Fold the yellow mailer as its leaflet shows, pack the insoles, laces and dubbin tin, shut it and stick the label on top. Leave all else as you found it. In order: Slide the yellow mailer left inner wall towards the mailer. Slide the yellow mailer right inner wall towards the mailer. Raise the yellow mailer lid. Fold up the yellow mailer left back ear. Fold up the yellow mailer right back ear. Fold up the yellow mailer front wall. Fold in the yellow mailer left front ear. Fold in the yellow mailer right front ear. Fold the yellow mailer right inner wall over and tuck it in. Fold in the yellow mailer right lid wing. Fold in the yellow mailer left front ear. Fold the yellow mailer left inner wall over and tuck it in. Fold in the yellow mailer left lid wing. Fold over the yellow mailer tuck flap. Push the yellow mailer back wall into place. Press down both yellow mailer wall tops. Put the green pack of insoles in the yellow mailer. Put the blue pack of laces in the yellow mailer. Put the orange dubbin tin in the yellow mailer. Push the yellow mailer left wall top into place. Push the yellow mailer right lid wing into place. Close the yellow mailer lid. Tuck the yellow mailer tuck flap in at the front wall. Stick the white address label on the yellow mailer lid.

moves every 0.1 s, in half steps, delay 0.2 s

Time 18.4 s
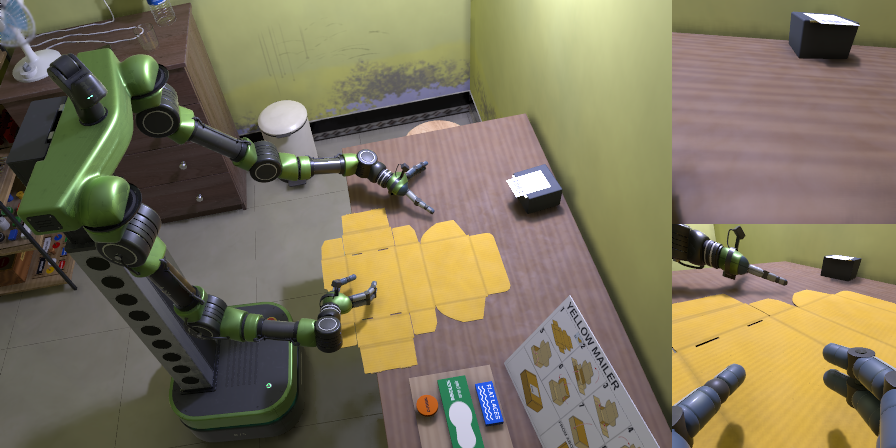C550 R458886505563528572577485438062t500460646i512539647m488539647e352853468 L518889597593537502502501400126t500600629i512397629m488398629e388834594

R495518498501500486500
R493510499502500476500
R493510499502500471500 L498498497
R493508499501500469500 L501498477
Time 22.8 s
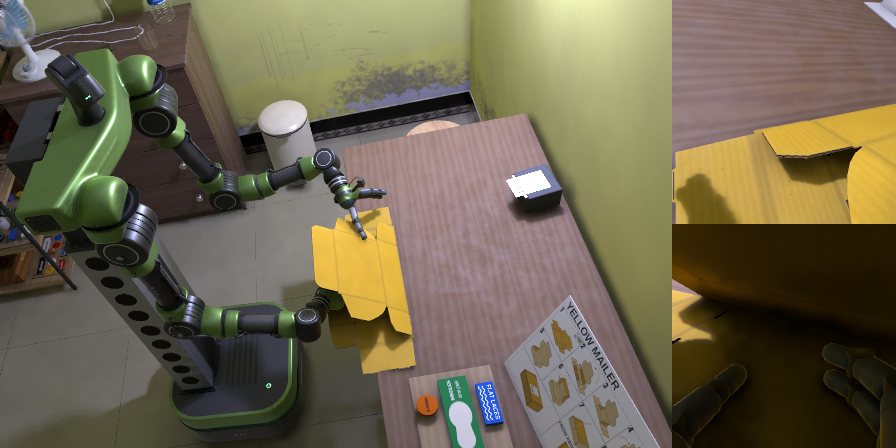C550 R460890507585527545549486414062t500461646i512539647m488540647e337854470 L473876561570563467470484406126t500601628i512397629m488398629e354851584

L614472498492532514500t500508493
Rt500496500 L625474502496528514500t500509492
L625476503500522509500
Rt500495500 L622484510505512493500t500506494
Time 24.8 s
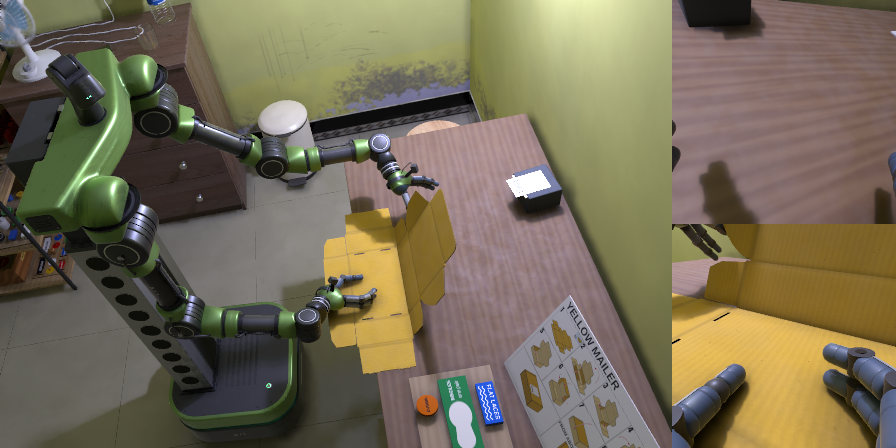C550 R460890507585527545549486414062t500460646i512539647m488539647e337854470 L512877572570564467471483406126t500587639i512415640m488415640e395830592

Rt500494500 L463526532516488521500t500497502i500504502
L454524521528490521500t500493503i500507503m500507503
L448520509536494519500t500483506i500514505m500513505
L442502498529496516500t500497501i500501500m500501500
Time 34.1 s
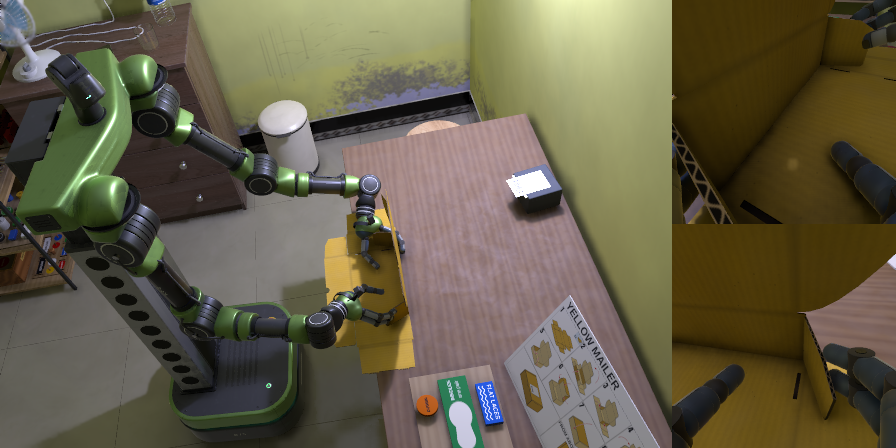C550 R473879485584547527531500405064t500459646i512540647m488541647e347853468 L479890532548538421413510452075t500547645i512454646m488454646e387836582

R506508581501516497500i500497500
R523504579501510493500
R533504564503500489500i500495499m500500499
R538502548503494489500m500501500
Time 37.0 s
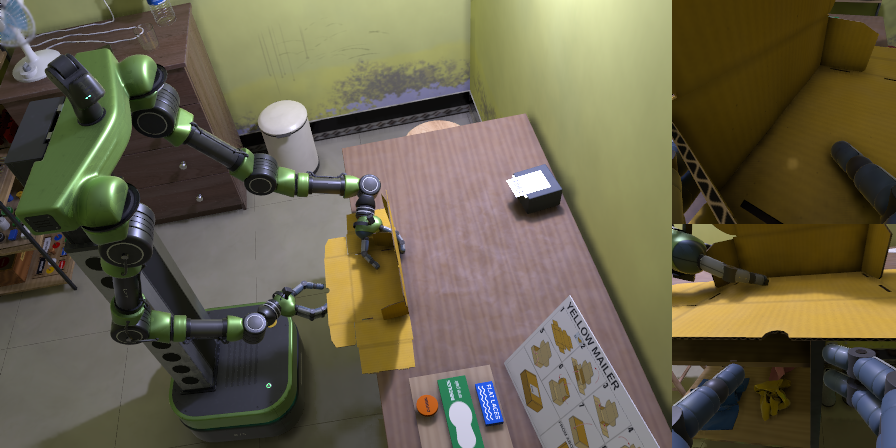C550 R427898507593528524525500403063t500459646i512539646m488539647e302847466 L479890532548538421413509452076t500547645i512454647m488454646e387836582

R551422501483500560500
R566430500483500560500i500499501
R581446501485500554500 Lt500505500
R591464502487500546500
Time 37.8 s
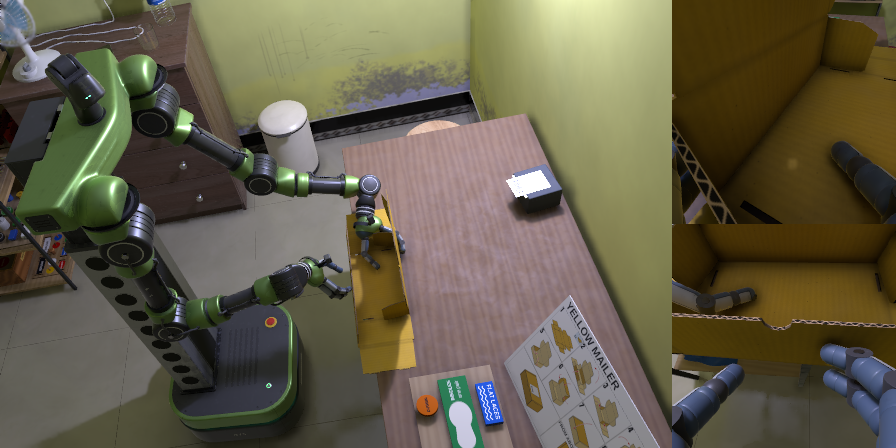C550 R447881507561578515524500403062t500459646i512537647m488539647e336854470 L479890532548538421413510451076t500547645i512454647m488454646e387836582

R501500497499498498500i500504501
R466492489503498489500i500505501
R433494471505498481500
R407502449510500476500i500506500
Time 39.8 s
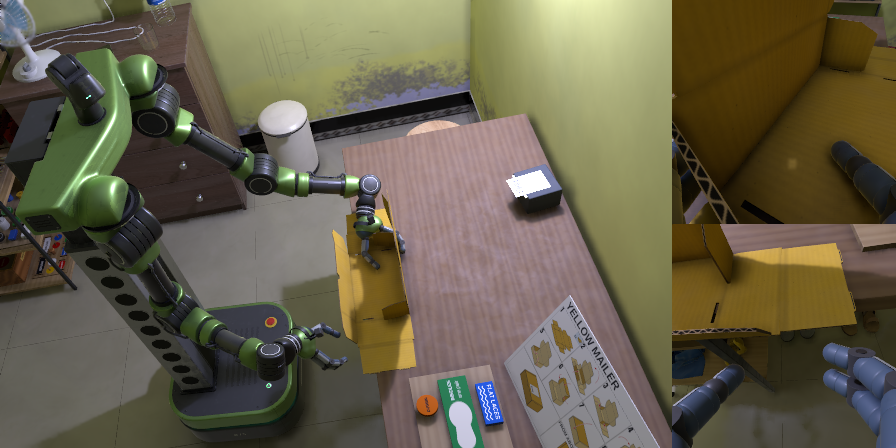C550 R440887455571569516515507401063t500459646i512539647m488539647e330854475 L479890532548538421413509451076t500547646i512454646m488454646e387836582

R555472504505494504500
R574464509511488508500
R583462525516484516500
R577466544516482525500
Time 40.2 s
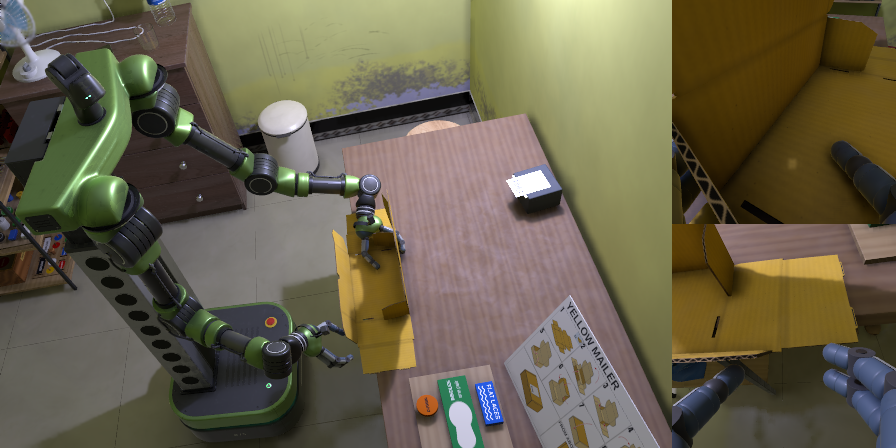C550 R449882456568570521519511402063t500460646i512539647m488539647e337854470 L479890532548538421413509451076t500547646i512454646m488454646e387836582

R560470563512486534500 Lt500505499
R537478575506494540500
R513486580497500543500
R491494583487506546500
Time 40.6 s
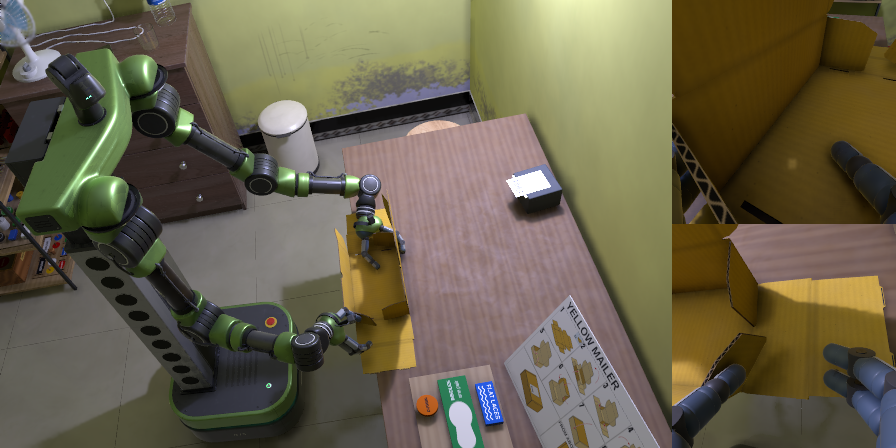C550 R458878465553579530523521405062t500460646i512539647m488539647e354852463 L479890532548538421413509452076t500547645i512454646m488454646e387836582

R470502578478508547500
R450514571473510542500
R453514551476508532500
R469510526t500498500 Lt500505501i500502501
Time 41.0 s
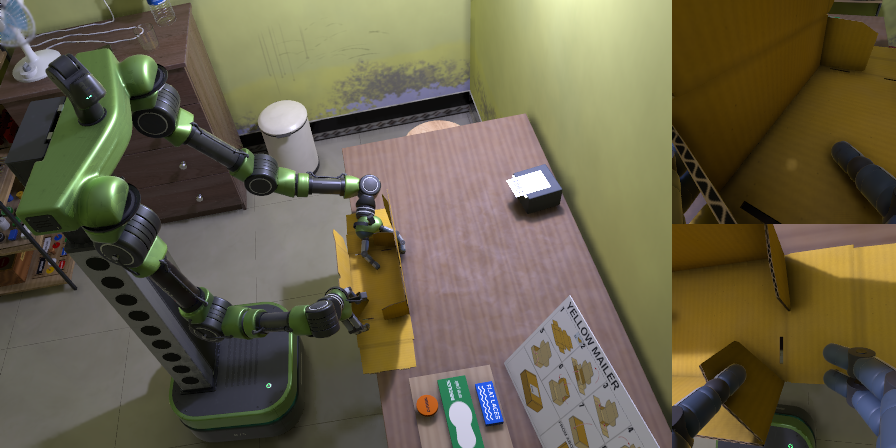C550 R454878478530593519513515402062t500460646i512539647m488539647e358851466 L479890532548538421413509451076t500547645i512454646m488454646e387836582

R503498496502500499500
R534490467517494481500
R548486443524492466500
R542490428527490458500
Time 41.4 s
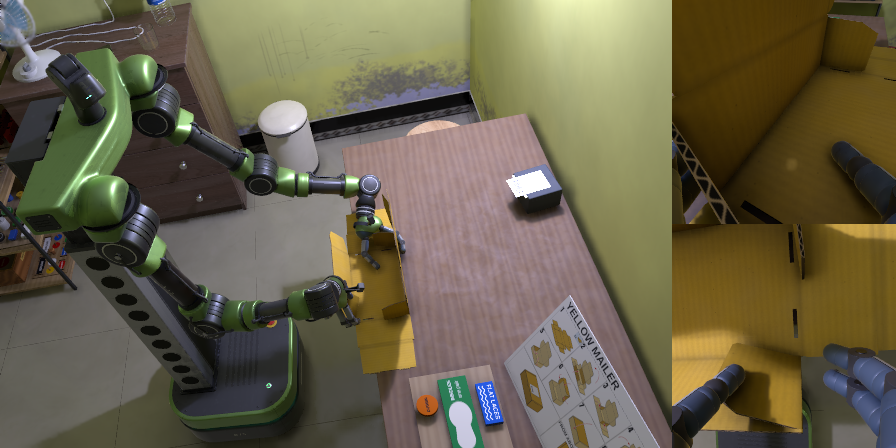C550 R452879480527595516512513402064t500459646i512539647m488539647e358852467 L479890532548538421413509451076t500547646i512453647m488454646e387836582

R524498420520492454500 Li500502500
R505504419512496452500t500501500
R481514421502502455500
R459522427494508457500
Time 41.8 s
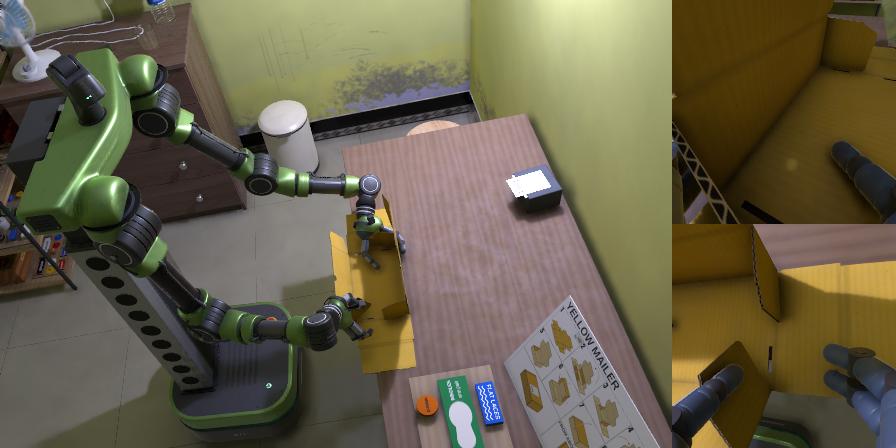C550 R459877467550582530522522405064t500459646i512539647m488539647e355852463 L479890532548538421413509451076t500547646i512454647m488454646e387836582

R442534445493506451500
R433546474494498437500
R435566502502488421500 Li500502499
R444586522508484411500
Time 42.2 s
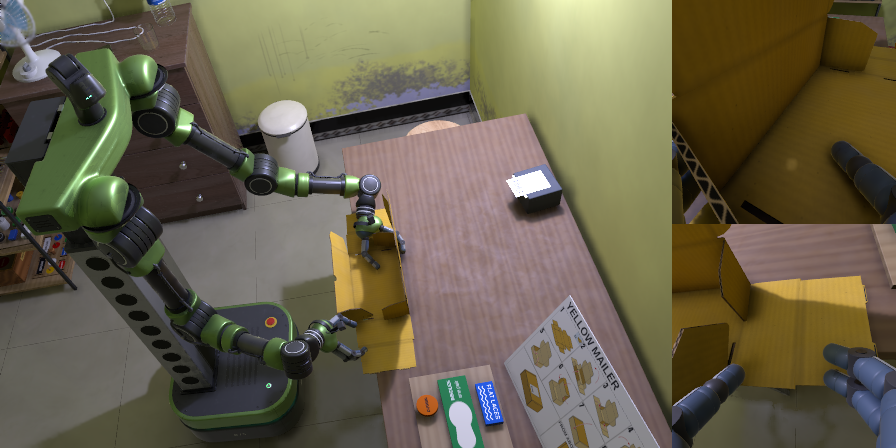C550 R451882457572564527525513404063t500459646i512539647m488539647e340854468 L479890532548538421413509451076t500547646i512454647m488454646e387836582

R461596533512484415500 Lt500505500
R479592537513486429500 Li500502500
R493566529509490451500
R498536517506494474500
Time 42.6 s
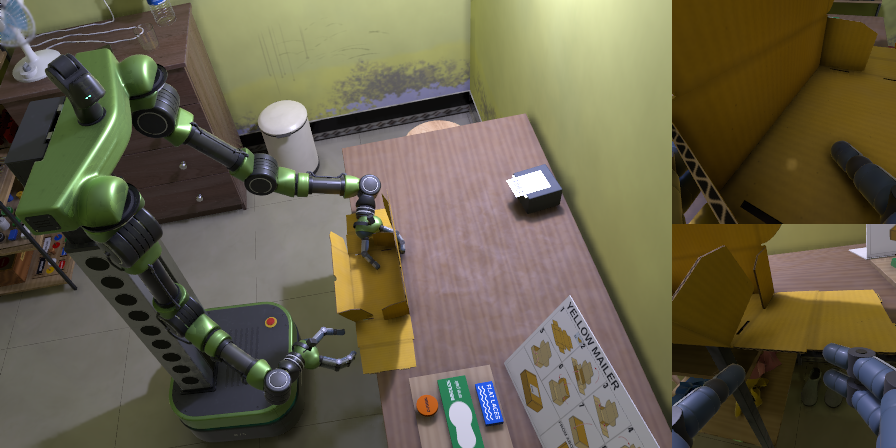C550 R443897462591520537538503407063t500459646i512539647m488539647e335854472 L479890532548538421413509451075t500547646i512454646m488454646e387836582

hold
Li500501501
hold
hold
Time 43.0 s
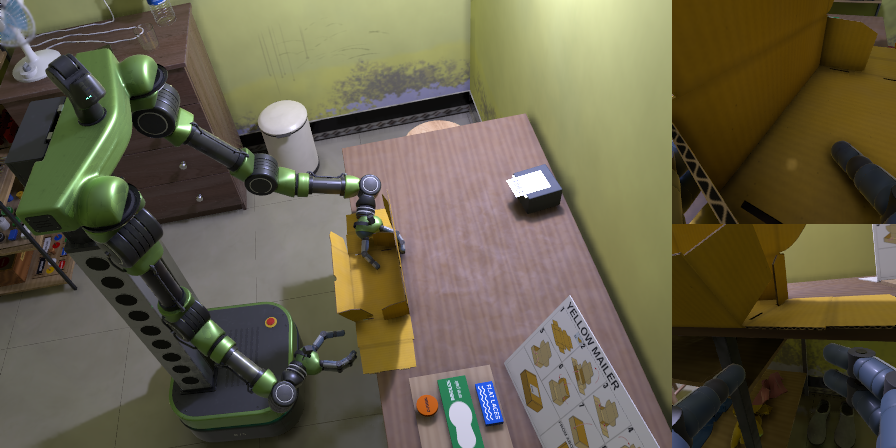C550 R443901464591508540540501408063t500459646i512539647m488539647e338854469 L479890532548538421413509451076t500547646i512454646m488454646e387836582

R519500501500500500500
R550500504501500497500 L492526498
R558484502498494501500 L492528498
R538462499492486511500
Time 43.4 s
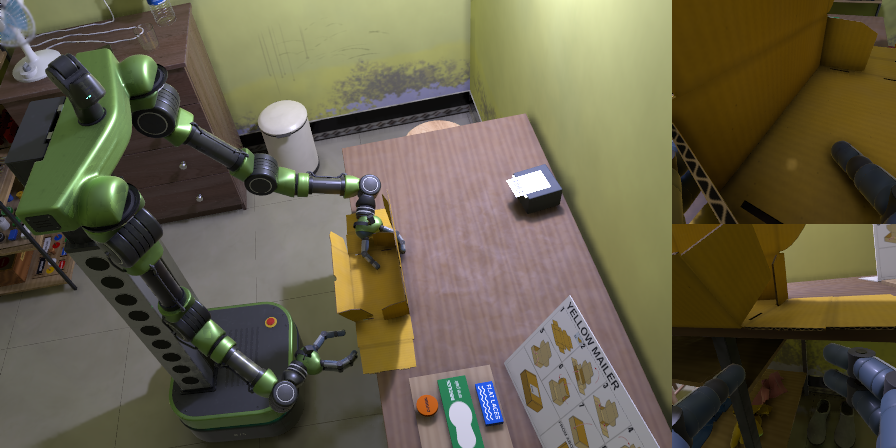C550 R446901464591508540540501408063t500459646i512539647m488539647e341854468 L479890532548538421413509451076t500547646i512454647m488454646e387836582

R514446497481482524500 L491530496
R503440498466484530500
R501448502457488526500
R499462503456490515500
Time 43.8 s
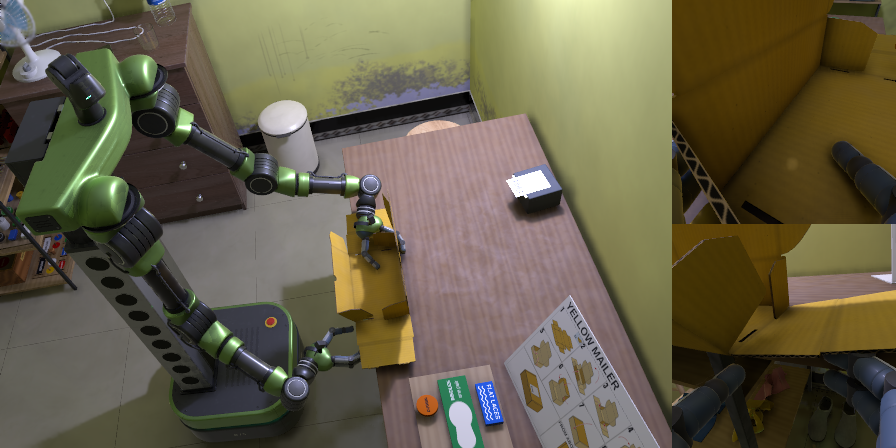C550 R451894464586522547548497412063t500460646i512539647m488539647e343854467 L479890532548538421413509451076t500547645i512454647m488454646e388836582

R497474504458488507500
R497480504460486502500
R498480508458486503500
R497480515456486506500 Li500503500
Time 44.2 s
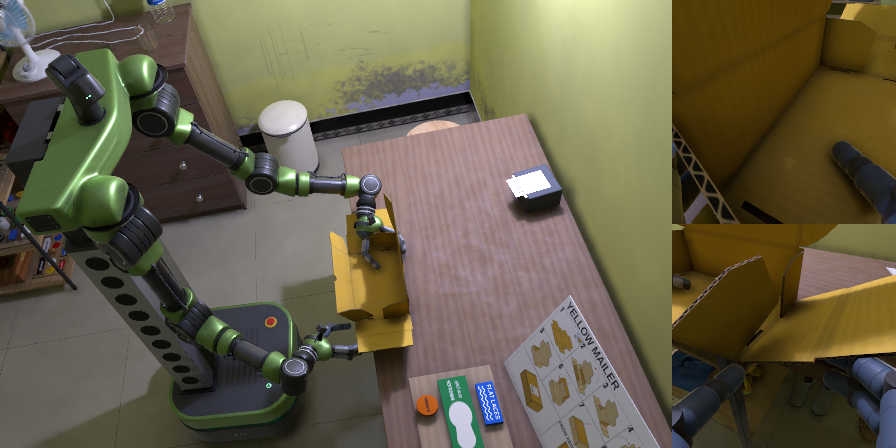C550 R450888465580541544556476420063t500460646i512539647m488539647e341854468 L479890532548538421413509452077t500548645i512453647m488454646e388836582

R496480521456486511500
R497480523455484514500 Lt500504500
R497478527465488515500
R497474536482492517500i500499499 Li500503500
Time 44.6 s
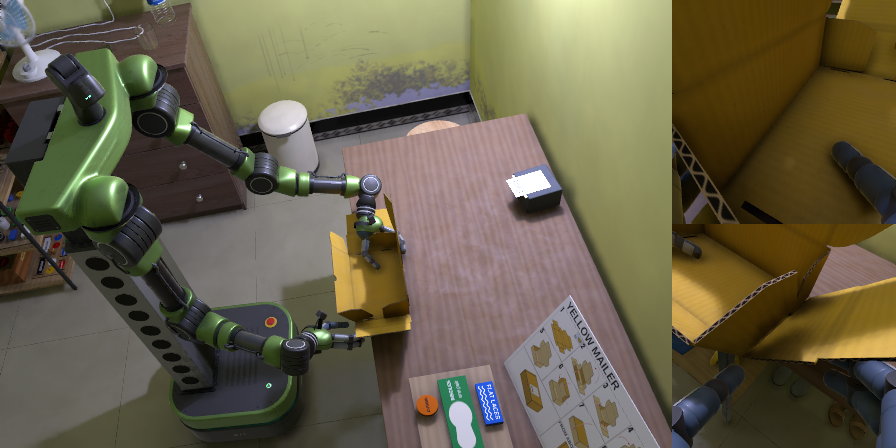C550 R450885468575555538563462432063t500460646i512540647m488539647e340854469 L479890532548538421413509452076t500547645i512454647m488454646e388836582

R504466539488506511500
R513458539479520500500
R516454532467524486500i500499500
R513456527460516481500i500499500
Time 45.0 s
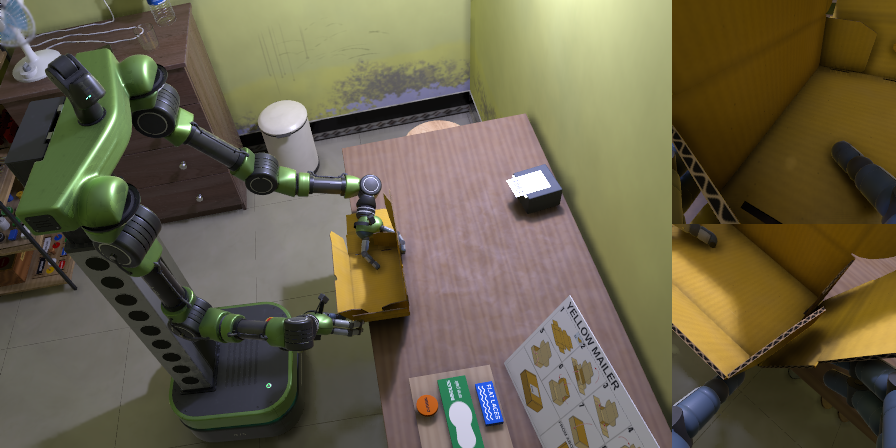C550 R450880474571564529564458436063t500459646i512540646m488539647e341854469 L479890532548538421413509452076t500547645i512454646m488454646e388836582

R510464522457508480500
R508468518457504480500
R506476519453494481500i500499501
R503480521446482482500t500502500
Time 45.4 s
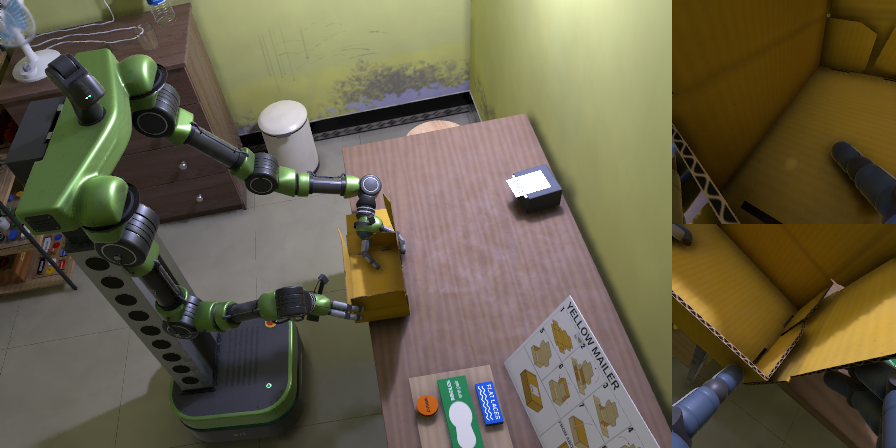C550 R452874477579560508554436445064t500458646i512539646m488539647e335854470 L479890532548538421413509452076t500547645i512454646m488454646e388836582

R501486522441472485500 Lt500504501
R498490522438470487500i500499500
R500494521440468490500t500503500
R499498523440468495500
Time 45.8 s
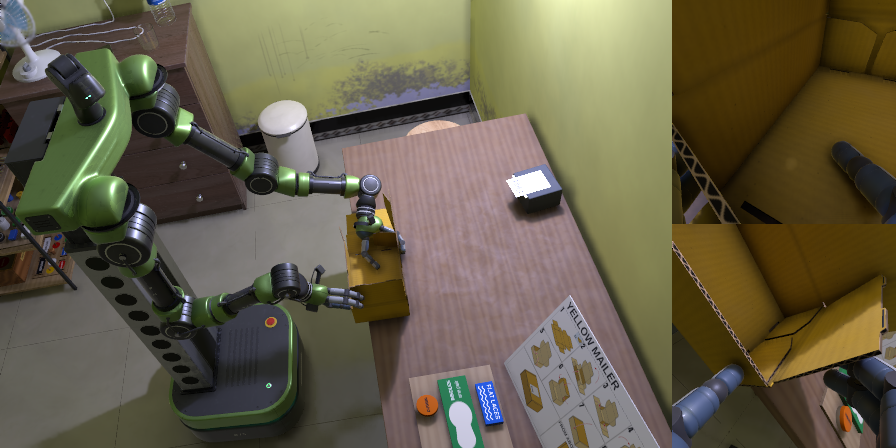C550 R452870481585553499551417477064t500458646i512540647m488539647e333854470 L479890532548538421413509452076t500547646i512454646m488454646e388836582

R501504522442468498500
R499506523442468498500
R500512521444474502500
R501518518445482503500
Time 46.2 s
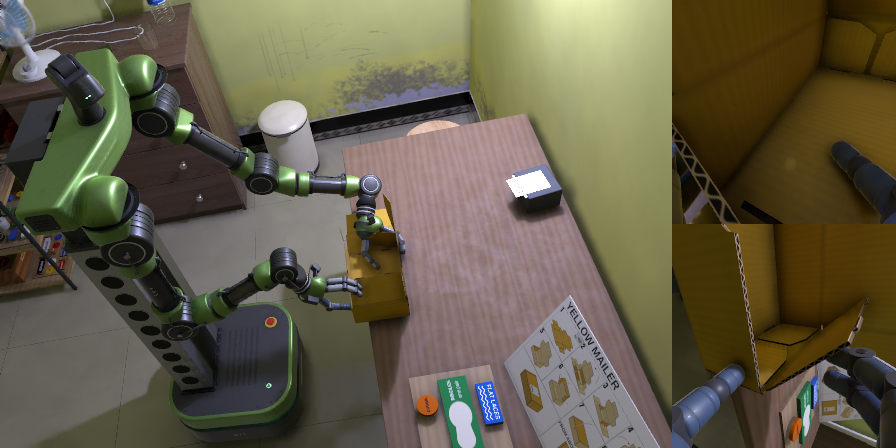C550 R452870484587550497550415517063t500459646i512539647m488539647e333854470 L479890532548538421413509452076t500547646i512454646m488454646e388836582

R503526517448490506500t500503499
R503530514448492506500
R504530511448498509500
R507528508448506509500t500499500 Li500502501
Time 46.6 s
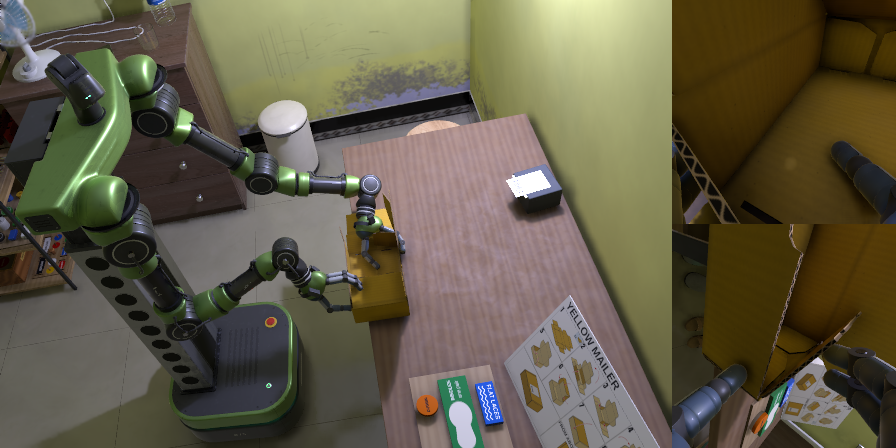C550 R452873487586550489549426547060t500462645i512539647m488539647e336854470 L479890532548538421413509452076t500547646i512454646m488454646e388835582

R508526507448514509500
R509524504448516509500t500498501 Lt500505500
R507520496459502521500
R506516485481482540500t500498501 Li500503500
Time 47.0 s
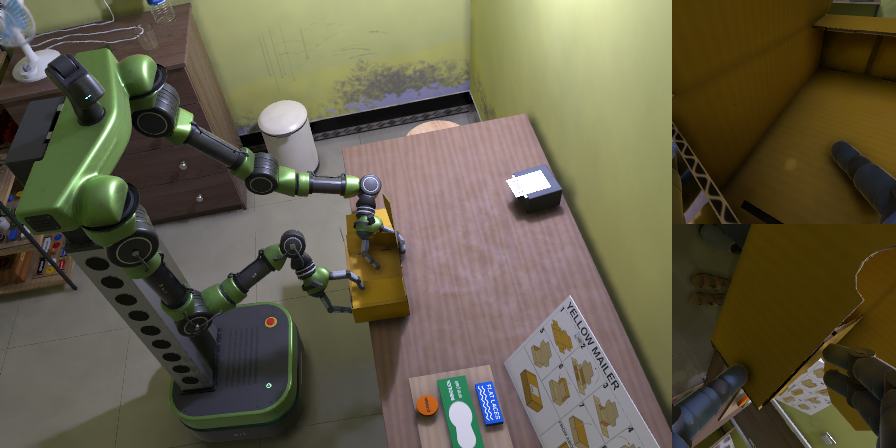C550 R453877489582546466555449566061t500461645i512539647m488539647e343854474 L479890532548538421413509451076t500547646i512453647m488454646e388836582

R503512477495468549500
R504508475495464540500
R513506479489466522500i500498499 Lt500504500
R526506485488472511500
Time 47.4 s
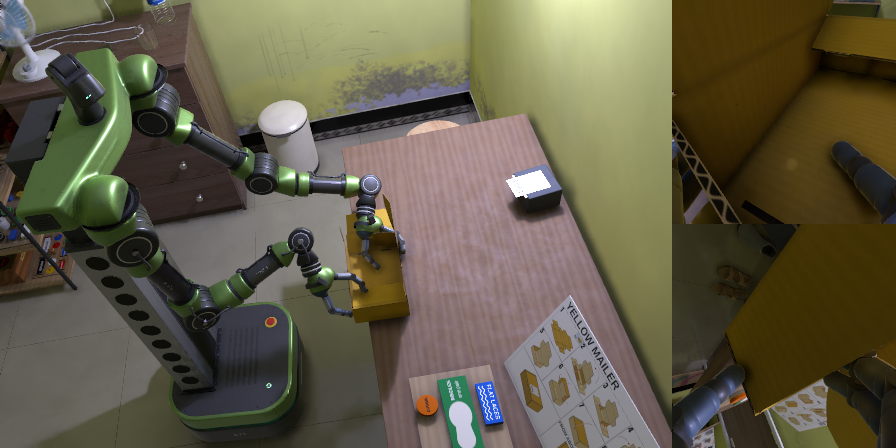C550 R454879486574563477553467578065t500459646i512541647m488539647e346853475 L479890532548538421413509451076t500548646i512454647m488454646e388836582

R544506494487484510500t500502500i500498500m500499500
R560506501486496512500t500506499i500496500m500496499
R554504502485504511500t500507499
R535502501t500507499i500495500m500495500
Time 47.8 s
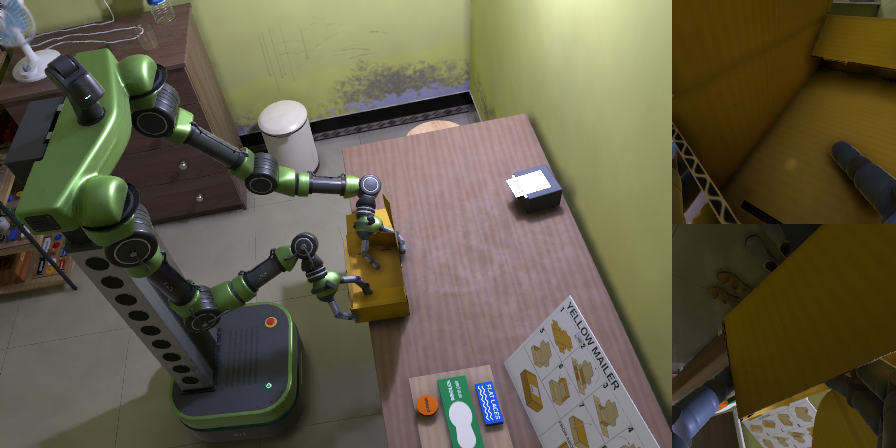C550 R460879485573566479547476585064t500459646i512541646m488538647e350853476 L479890532548538421413509451076t500547645i512454647m488454646e388836582

R514502501t500507499i500494500m500496500 Lt500504500
Rt500504500i500496500m500498500
Rt500502500i500498500m500501500 Li500502500
Rt500500501i500499500m500502500
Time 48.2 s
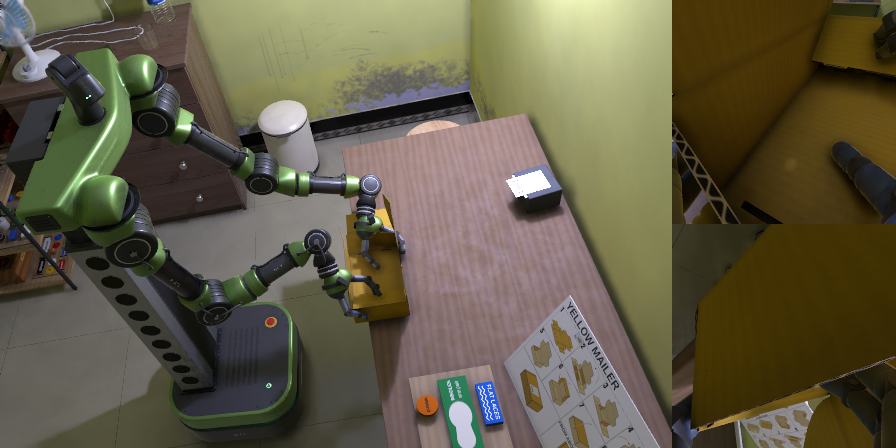C550 R464880485570567475548480585057t500462645i512539646m488534646e355852479 L479890532548538421413509451076t500547645i512454647m488454646e388836582

R509504500497492502500t500508500i500493500m500496500
R520506498490478503500t500511498i500492499m500494499
R528510496485464506500t500514498i500489499m500492499
R529512495482452505500t500513498i500488499m500492499
R527516494482442508500t500513498i500489499m500492499
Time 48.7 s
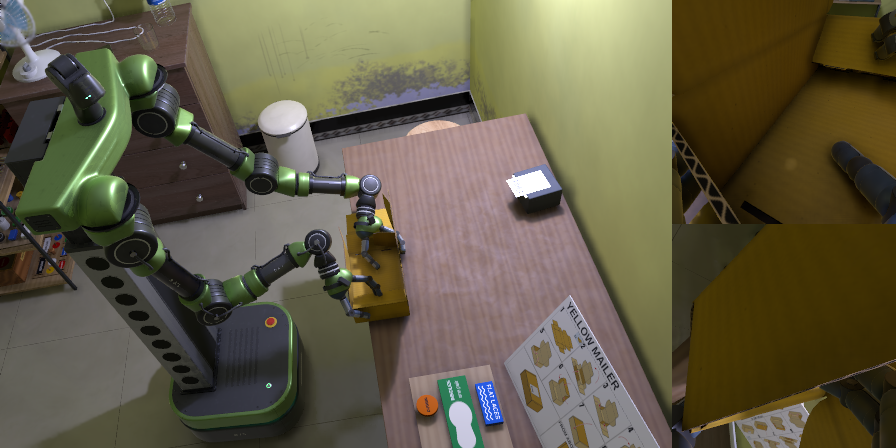C550 R466880485572567480539485591048t500467644i512534646m488529645e355852478 L479890532548538421413509451076t500547645i512454647m488454646e388836582

R519516494481434511500t500513498i500489499m500491499
R518520495484440516500t500514497i500490499m500492499
R518522495489454518500t500514496i500490498m500492498
R519524496493472520500t500515496i500490498m500492498
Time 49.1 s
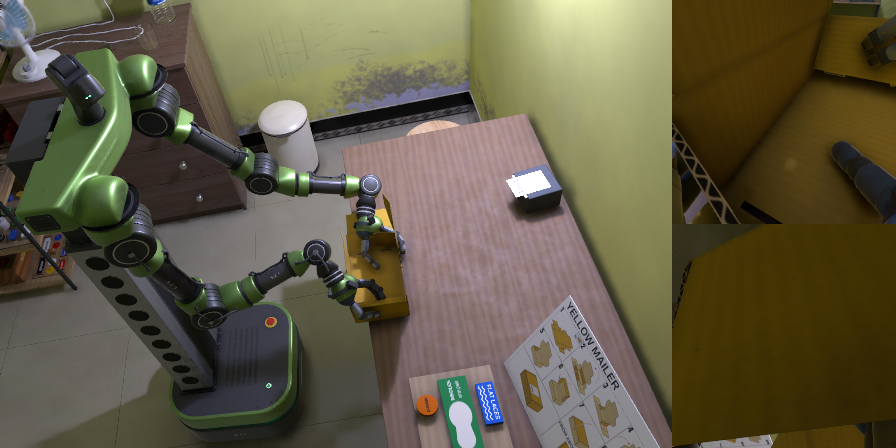C550 R470882484572570496509496599032t500474644i512525645m488521645e351853475 L479890532548538421413509451076t500547645i512454647m488454646e388836582

R520526498496486521500t500514496i500491498m500493498 Li500503500
R517522502498494517500t500513497i500492499m500494499
R513518502t500510498i500494500m500497500
Rt500508499i500497500m500499501 Lt500505501
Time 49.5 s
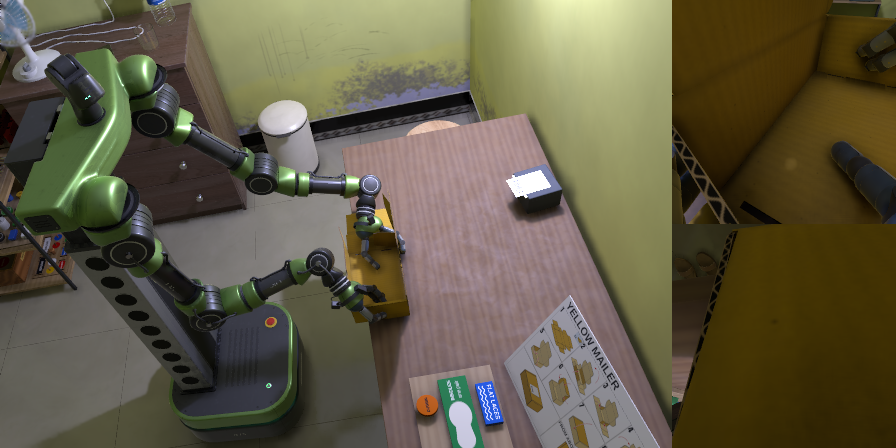C550 R473885483562578504493501600020t500480643i512519644m488514643e355852475 L479890532548538421413509451076t500547645i512454646m488454646e388836582

Rt500505500i500499501m500501502
R505516502501500502500t500503500i500500501m500503502
Rt500500501i500501501m500503501
R503506498500500504500t500508498i500495499m500496499
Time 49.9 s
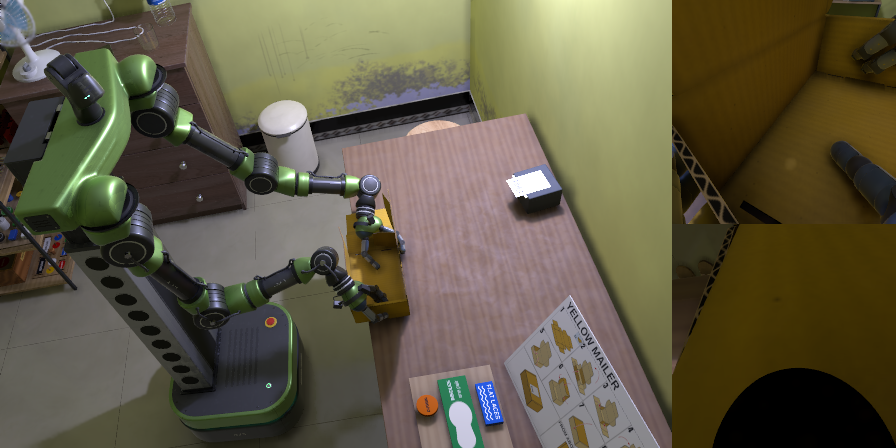C550 R473886483561579504492500600022t500479644i512520645m488516645e356852476 L479890532548538421413509452076t500547646i512454646m488454646e388836582

R503502494499500507500t500518493i500487496m500488495
R503498489498500508500t500522490i500483494m500485494
R505496488498500508500t500522490i500480493m500483493 Lt500505500
R503494489497500506500t500521491i500480493m500482493
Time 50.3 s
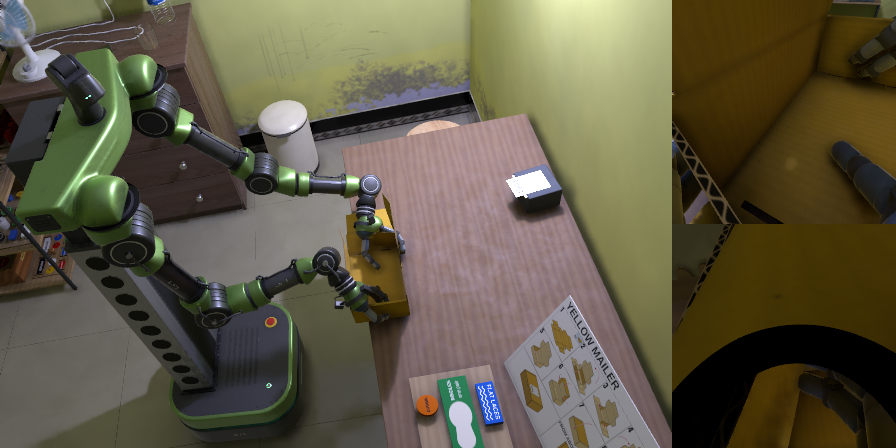C550 R474887482558581504492500600020t500482643i512521645m488517645e358851476 L479890532548538421413509452076t500547646i512454646m488454646e388836582

R503494489497500506500t500521491i500479493m500481493
Rt500521490i500479492m500481492 Li500501500
R502492495m500481493 Lt500504500
R501490497t500520490m500482493
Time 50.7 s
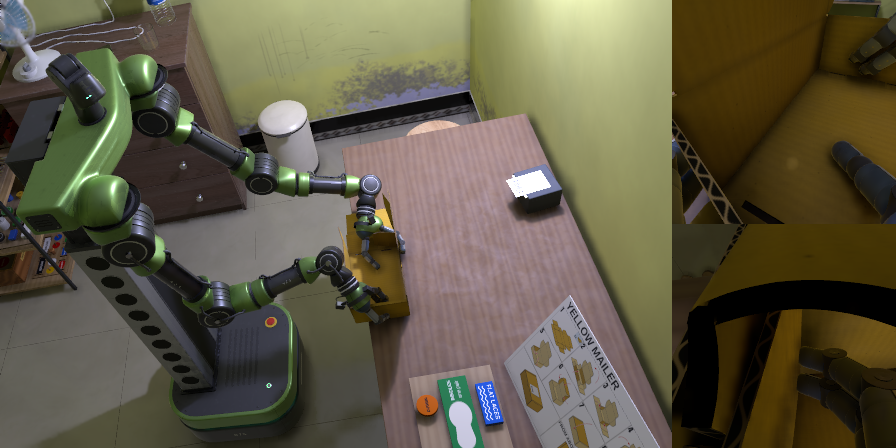C550 R474887481554584504491501600011t500486642i512516645m488513644e359851476 L479890532548538421413509451076t500548646i512455646m488454646e388836582

Rt500518491i500488496
R499490498t500519491
R499490498m500484493 Li500501500
Ri500487494m500483492
